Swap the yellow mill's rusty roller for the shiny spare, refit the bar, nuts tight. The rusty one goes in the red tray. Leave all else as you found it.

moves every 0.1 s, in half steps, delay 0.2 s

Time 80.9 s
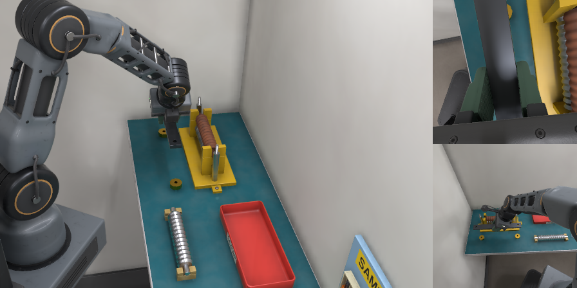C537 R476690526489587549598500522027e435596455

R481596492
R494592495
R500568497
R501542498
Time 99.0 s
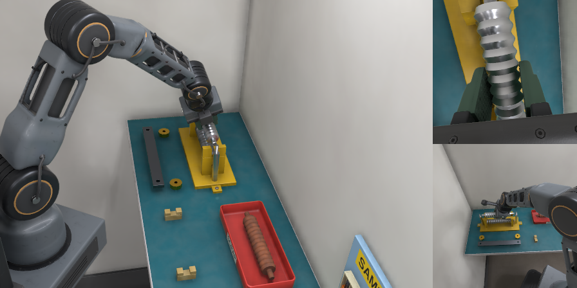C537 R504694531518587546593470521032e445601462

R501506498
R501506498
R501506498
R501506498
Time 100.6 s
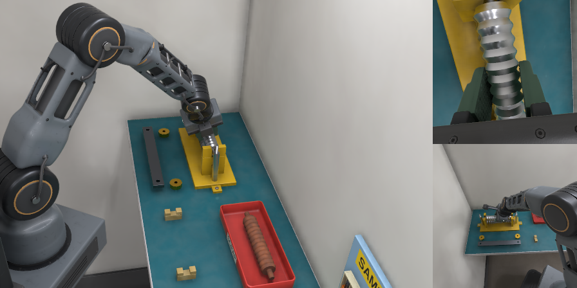C537 R505703532518587546593469521032e449605466

R498494499
hold
hold
hold
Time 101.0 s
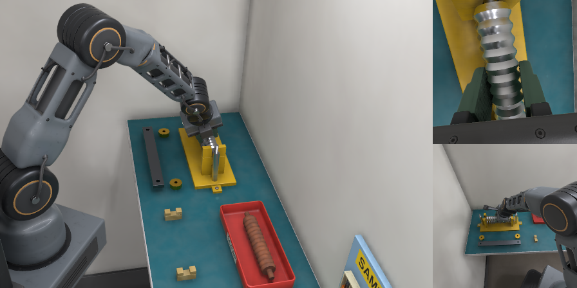C537 R505704531518587546593469521032e449605466

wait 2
R500500500501498498513
hold
R498500499500500500500
hold
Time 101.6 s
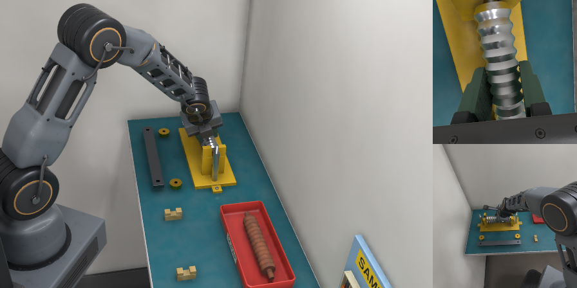C537 R505704532519587546593469521032e449605466

hold
hold
R500500500
hold
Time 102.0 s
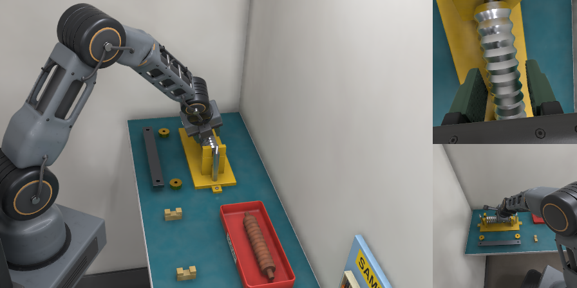C537 R505704532519587546593469521045e449605466

hold
R496486492500500503500
R490468483
R482448470501500506500
R469442461502500511500
R447456454503498517500
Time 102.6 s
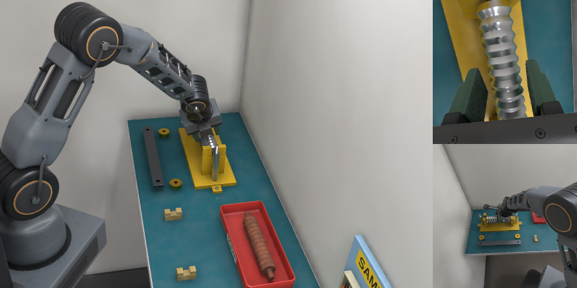C537 R504701530517587546593470521045e447603464

R424476455502498521500
R413492457501498523500
R410498457501500523500
R414504458501500523500
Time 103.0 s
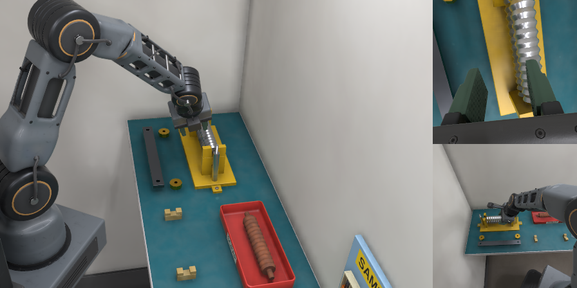C537 R493692521508587548595480522045e439597454

R423510464502498521500
R446516476502498518500
R471518486501498513500
R489514495
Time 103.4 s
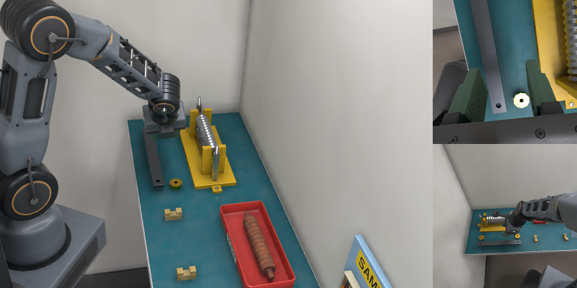C537 R476692512494587549597494522045e431593448

hold
hold
hold
R497516508
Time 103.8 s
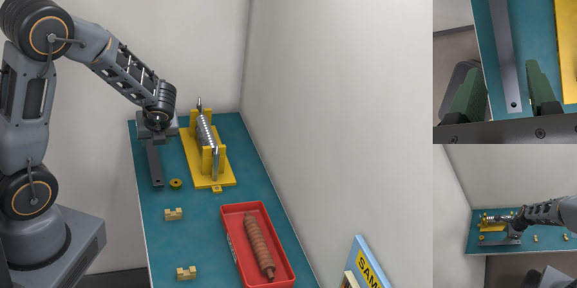C537 R472695511489586549597500523045e431593448

R494534518
R493558534
R491574543
R488580543
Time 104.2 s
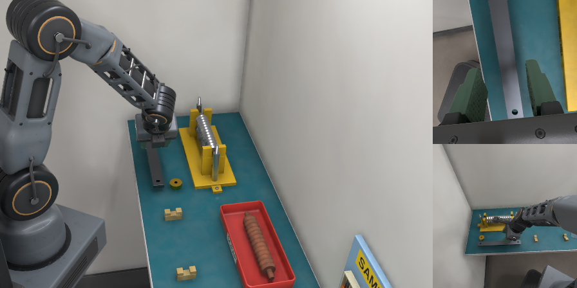C537 R471700513489586549597500523045e433594450

R489576542
R492556531500502500500
R496536519
R499516509500500500500
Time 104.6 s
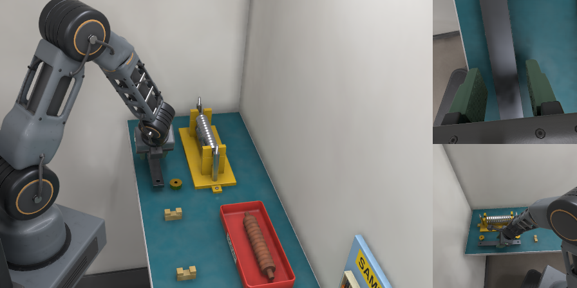C537 R469716522489587549597500523045e442601463

hold
hold
R500498500500500500470
hold
R500500500
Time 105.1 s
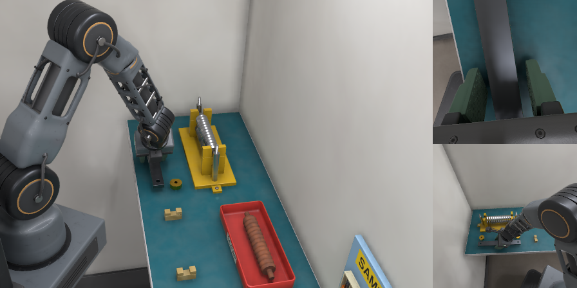C537 R469719524489587549597500522045e445604467

hold
hold
hold
hold
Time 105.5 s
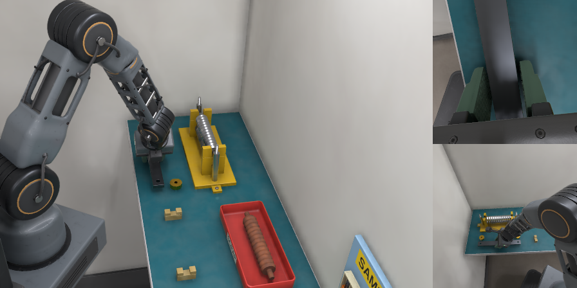C537 R469719524489587549597500522029e445604467

hold
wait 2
R500478500
R500454500
R502420501
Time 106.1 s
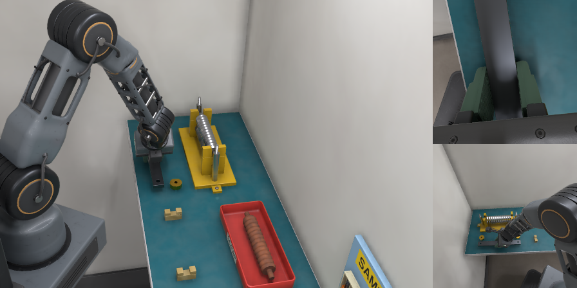C537 R469719524489587549598500522027e445604467

R503398500
R512386504
R525392506
R555414513
